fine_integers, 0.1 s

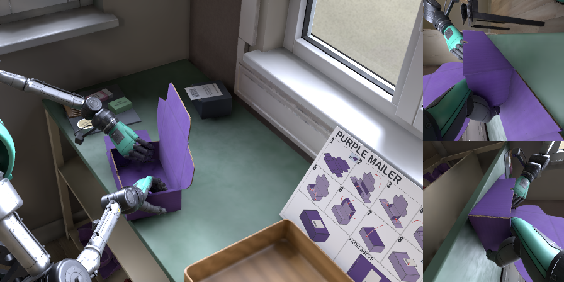R 491 -96 39, 68 -19 -71, 26 97 -1, 23, tips 13 28 124, 21 66 125, 4 67 125, -13 65 121, -27 68 109. L 565 127 19, 72 -16 -67, 21 98 -1, 0, tips 13 -34 124, 21 -48 125, 4 -50 125, -13 -52 121, -28 -53 109. Base. Camera -31 -1057 1141, 45 64 -62, 83 -55 5
49094,-9606,3909,3049,23441,-1326,2349,1289,2816,12439,2083,6646,12507,408,6683,12494,-1271,6527,12147,-2720,6804,10919,56485,12728,1923,2434,23005,-1164,0,1340,-3433,12446,2113,-4787,12486,378,-4989,12465,-1282,-5209,12146,-2751,-5288,10881,0,0,0

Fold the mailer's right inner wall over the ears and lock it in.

49265,-9539,3710,3030,23460,-1304,2233,1426,2822,12436,2083,6520,12556,409,6580,12483,-1269,6565,12190,-2707,6844,10869,56616,12623,873,2493,22633,-1295,0,1491,-4275,12233,2087,-4595,12417,385,-4888,12462,-1276,-5164,12137,-2713,-5265,10878,1,7,1
